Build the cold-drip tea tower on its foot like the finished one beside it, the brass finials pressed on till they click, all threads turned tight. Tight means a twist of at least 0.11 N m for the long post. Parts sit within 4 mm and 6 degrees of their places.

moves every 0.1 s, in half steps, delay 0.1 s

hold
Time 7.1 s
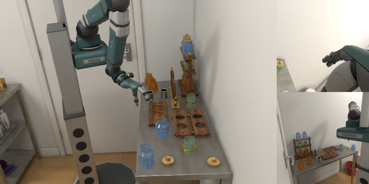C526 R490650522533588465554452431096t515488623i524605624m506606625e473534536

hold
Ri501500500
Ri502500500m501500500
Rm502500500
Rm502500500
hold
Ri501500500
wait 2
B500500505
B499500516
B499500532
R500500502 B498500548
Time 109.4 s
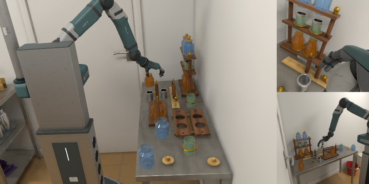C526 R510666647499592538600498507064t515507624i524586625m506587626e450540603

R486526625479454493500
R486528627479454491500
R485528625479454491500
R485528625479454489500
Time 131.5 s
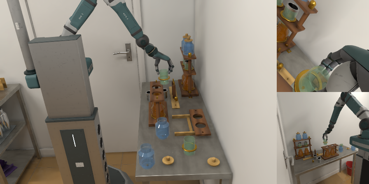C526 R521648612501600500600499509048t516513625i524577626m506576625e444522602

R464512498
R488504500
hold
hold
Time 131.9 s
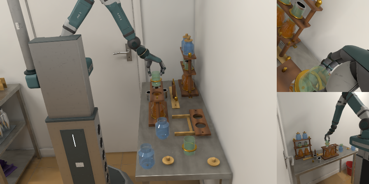C526 R511650612501600500600499509048t516513625i524577626m506576625e441520602

R502506500502504502500
R504514501504506503500
R502518500
R500518500
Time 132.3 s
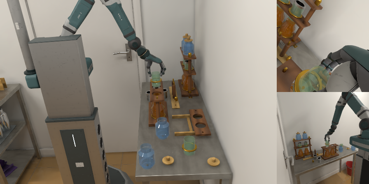C526 R512652612499600501600500507048t516513625i524577626m506576625e442521602

R500520500
R500524500
R500528500
R500526500
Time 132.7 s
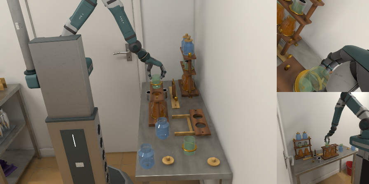C526 R512657612499600502600501507048t516513625i524577626m506576625e447525602

R498522500
R498516500
hold
hold
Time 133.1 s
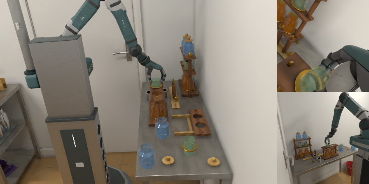C526 R512662612499600502600500507048t516513625i524577625m506576625e450527603

R500500500
hold
R500502500t499509499i500496499m500496499
R500500500t500503500i500498500m500499500
Rt500499500i500501500m500501500
R500498500t500497500i500503500m500503500
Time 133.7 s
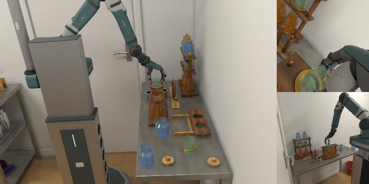C526 R512662612499600502600501507050t515512625i524578625m506577625e450527602

R500494500t500495500i500505500m500505500
R500482500t500491500i500510500m500511500
R500472500t500495500i500508500m500509500
R500466500t500499500
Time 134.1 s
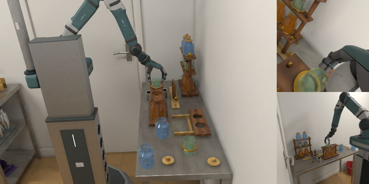C526 R512659612499600502600501507065t515505625i524585626m506585625e448526602

R498470502
R500482502
R500494500
hold
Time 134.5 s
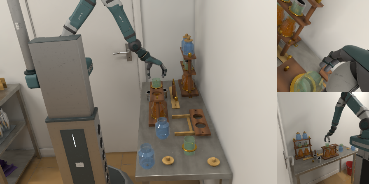C526 R512654612499600502600501507067t515506625i524588625m506588625e444523602

hold
R513494532498490500500t500505500i500494500m500494500
R526492567496480499500t500511500i500488500m500488500
R541504589494472497500t500511500i500488500m500488500
R552522597490468496500t500510500i500490500m500493500
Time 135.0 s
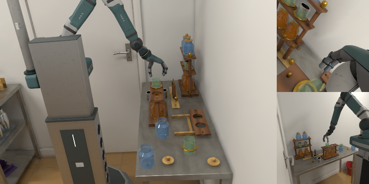C526 R515653621500600499599500517052t515513625i524579625m506580625e446525607

R556538598490466496500t500503500m500495500
R558546598489466494500t500503500m500496500
R558550596489468494500t500500499m500499500
R558550594489470494500t500509498i499495499m500496499
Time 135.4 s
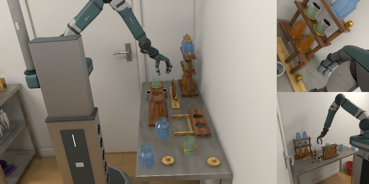C526 R526660638503600492593500538039t515518625i524572625m506573625e453533615

R557552590491472495500t500503500i500499500m500499500
R554552583493476493500t500509499i499496499m500495499
R542546565495482495500t500498500i500502500m500501500
R529538547497488495500t500497500
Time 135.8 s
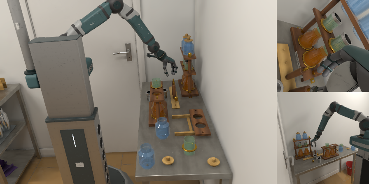C526 R540672659509599486582501557028t516526624i523569625m506569625e463553627

R514520525
R503506509
hold
hold
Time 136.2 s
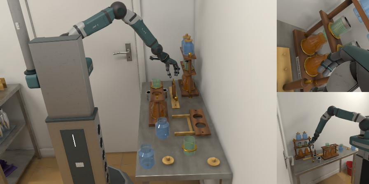C526 R543676663511598485580500560035t515522624i524571625m506572625e464556628

R500524500
R498546500502502500500
R498556500
R500552500500500500500
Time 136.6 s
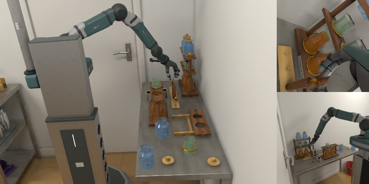C526 R542681663511598485580500560035t515522624i524571625m506572625e465560629

R500544500
R500532500
R498516500
R498504500
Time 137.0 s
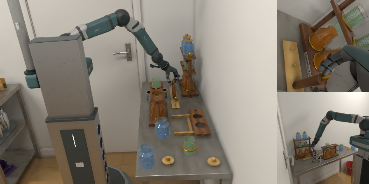C526 R543691663511598485580500560035t515522624i524571625m506572625e468568630

hold
hold
Rt500504500i500496500m500496500
hold
Rm500496500
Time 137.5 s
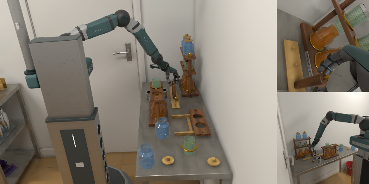C526 R542691663511598485580500560031t516523624i524569625m506570625e468568630

Rt500503500i500496500m500496500
Rm500496500
Rt499503500i500496500m500496500
Rt499503500i500496500m500496500
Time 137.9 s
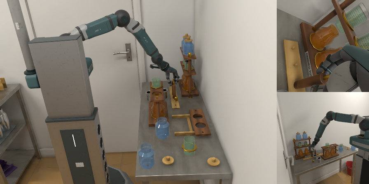C526 R542691663511598485580500560022t515527624i524564625m506564625e468568630

Rt500503500i500496500m500496500
Rt500503500i500496500m500496500
Rt500499500i500501500m500495500
Rt500503499i500499499m500499499
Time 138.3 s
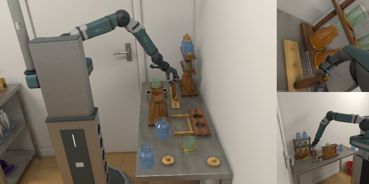C526 R542691663511598485580500560017t515529624i524561625m506561625e468568630

Rt501510498i499497499m500498498
Rt501512497i499495499m500497498
Rt501510498
R500492500i499494498m500495498
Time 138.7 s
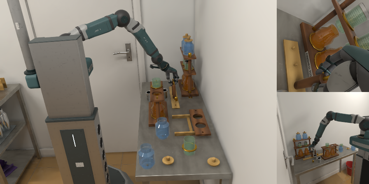C526 R542691663511598485580500560015t515531624i523561625m507561625e468568630

R500478500
R500464500t501510497
R496454497m499495498
R482444485500502500500
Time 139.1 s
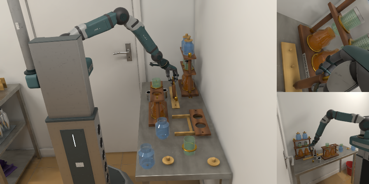C526 R542686663511598486580500560015t515530624i523561625m507560625e467564629

R457438467t501511497
R446434443500506500500i499494498
R452436420500510502500t501512496i499493498m500494498
R466442404500516502500t501514496i499492498
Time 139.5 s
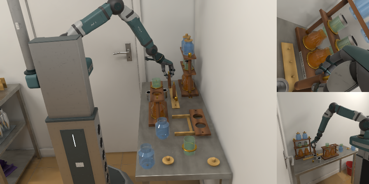C526 R532671652511598485583499556015t515531624i523561625m506560625e460545623

R482446396500518502500
R491446389500520502500
R495446388500522502500m500493497
R495448388500522500500
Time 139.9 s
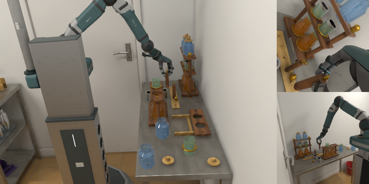C526 R529659629508598484590500543014t515531624i524561625m506560625e454533611

R496448386498522500500
R488450385498522502500
R477452387498522502500
R465460389500522500500
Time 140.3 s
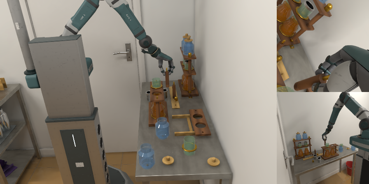C526 R527649609505598483595500530014t515531624i524561625m507560625e448526603

R452470389500524500500
R446478390500524502500
R444484392498524502500
R448492405498522500500
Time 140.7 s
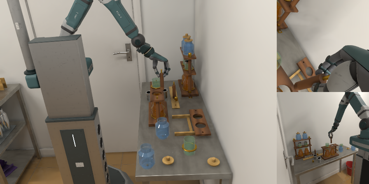C526 R517643586502598483599500513014t515531624i524561625m507560625e439519594

R459500425498518500500
R474504449498512502500
R488504474
hold
